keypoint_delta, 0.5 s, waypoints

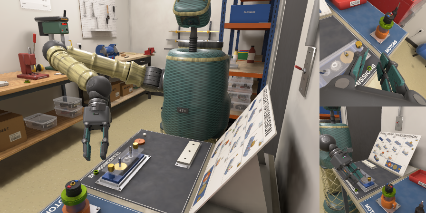R -194 351 585, 8 71 -70, -99 -1 -12, 35. Camera 429, 0 32 95, 100 -1 0

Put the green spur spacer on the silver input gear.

R480530503530486505533487486
